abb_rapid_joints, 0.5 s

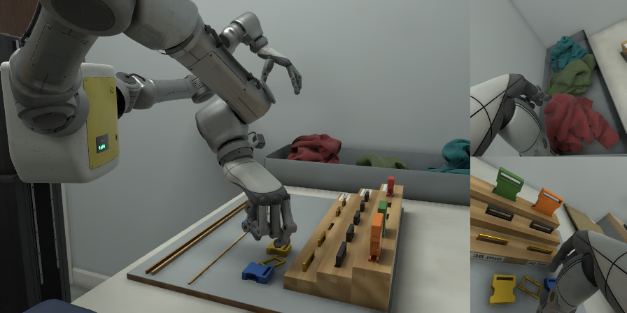R joints 106 76 -115 122 -117 80 -56, 526 -358 55, 3 -4 -100, 61 -79 5, 20, tips 15 24 122, 17 75 123, 7 47 80, -11 43 71. L joints 61 73 -22 124 75 -100 56, 591 325 294, 0 0 -100, -100 0 0, 104, tips 9 10 133, 25 -112 135, 6 -113 135, -11 -113 131. Torso joints 591. Base. Camera 490 -987 329, -3 98 -19, 100 3 0
T_ROB_R: MoveAbsJ [106.1,75.8,-115.4,121.9,-117.5,79.9,-56.2], vmax, fine, tool0;
T_ROB_R: g_MoveTo 20.3;
T_ROB_R: Set_thumb [15.4,24.2,121.8];
T_ROB_R: Set_index [17.3,74.9,123.0];
T_ROB_R: Set_middle [6.5,46.5,79.8];
T_ROB_R: Set_ring [-11.0,43.3,70.6];
T_ROB_L: MoveAbsJ [60.8,72.9,-22.5,123.5,75.1,-100.3,55.7], vmax, fine, tool0;
T_ROB_L: g_MoveTo 103.7;
T_ROB_L: Set_thumb [8.8,9.9,133.1];
T_ROB_L: Set_index [24.9,-112.5,134.8];
T_ROB_L: Set_middle [6.5,-112.6,135.3];
T_ROB_L: Set_ring [-11.4,-113.3,131.3];
Set_torso [591.2];
Set_base [0.0,0.0,0.0];

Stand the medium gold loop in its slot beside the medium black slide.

T_ROB_R: MoveAbsJ [106.1,75.7,-115.3,121.8,-117.3,79.9,-56.2], vmax, fine, tool0;
T_ROB_R: g_MoveTo 21.8;
T_ROB_R: Set_thumb [15.4,24.2,122.8];
T_ROB_R: Set_index [17.0,76.3,123.5];
T_ROB_R: Set_middle [6.5,47.5,80.1];
T_ROB_R: Set_ring [-11.0,43.1,71.8];
T_ROB_L: MoveAbsJ [60.8,73.0,-22.5,123.6,75.1,-100.3,55.8], vmax, fine, tool0;
